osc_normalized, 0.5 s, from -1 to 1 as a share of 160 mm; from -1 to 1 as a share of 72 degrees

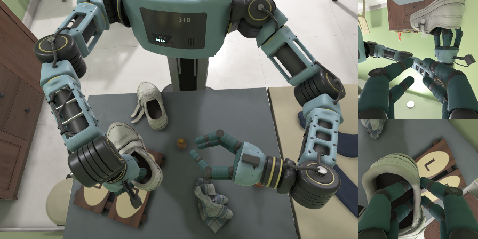R 571 -36 234, 0 -2 -100, 75 -66 2, 2, tips 18 -10 130, 19 8 130, -19 9 131, -19 -5 130. L 495 137 349, -17 -97 -18, 99 -17 0, 14, tips 18 15 131, 19 -15 131, -19 -15 131, -19 15 132. Base. Camera 610 142 795, -37 -13 -92, -19 98 -6

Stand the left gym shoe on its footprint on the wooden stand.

[-0.122, 0.155, -0.262, -0.003, 0.000, 0.559, 1.00, 0.000, 0.000, 0.000, 0.000, 0.000, 0.000, 0.000, 0.000, 0.000, 0.000, 0.000, 0.000, 0.000, 0.000, 0.000, 0.000, 0.000, 0.000, 0.75, 0.000, 0.000, 0.000, 0.000, 0.000, 0.000, 0.000, 0.000, 0.000, 0.000, 0.000, 0.000, 0.000, 0.000, 0.000]
